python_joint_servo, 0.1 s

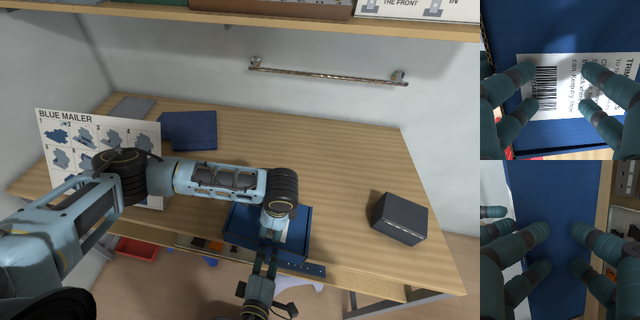R joints 12 18 -94 100 -58 -93 -80, 326 -9 876, 94 -6 -34, -34 2 -94, 16, tips 19 -16 131, 19 16 131, -19 16 131, -19 -16 131. L joints 64 18 -90 101 56 -86 -99, 403 -7 924, 14 -1 -99, 99 -6 14, 36, tips 19 25 131, 19 -28 132, -19 -28 132, -19 25 131. Torso joints 799. Base. Camera 128 18 1496, 64 16 -75, 24 -97 0
right.servo_j([0.214, 0.308, -1.644, 1.744, -1.020, -1.622, -1.395])
right.gripper.move(0.016)
right.move_thumb(0.019, -0.016, 0.131)
right.move_index(0.019, 0.016, 0.131)
right.move_middle(-0.019, 0.016, 0.131)
right.move_ring(-0.019, -0.016, 0.131)
left.servo_j([1.116, 0.312, -1.565, 1.764, 0.979, -1.499, -1.735])
left.gripper.move(0.036)
left.move_thumb(0.019, 0.025, 0.131)
left.move_index(0.019, -0.028, 0.132)
left.move_middle(-0.019, -0.028, 0.132)
left.move_ring(-0.019, 0.025, 0.131)
torso.move(0.799)
base.move(0.000, 0.000, 0.000)

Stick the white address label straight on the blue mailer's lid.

right.servo_j([0.215, 0.308, -1.642, 1.743, -1.017, -1.620, -1.395])
right.move_thumb(0.019, -0.016, 0.132)
right.move_middle(-0.019, 0.017, 0.131)
right.move_ring(-0.019, -0.017, 0.131)
left.servo_j([1.108, 0.317, -1.574, 1.783, 0.969, -1.501, -1.718])
left.gripper.move(0.041)
left.move_index(0.019, -0.032, 0.133)
left.move_middle(-0.019, -0.030, 0.132)
left.move_ring(-0.019, 0.026, 0.131)
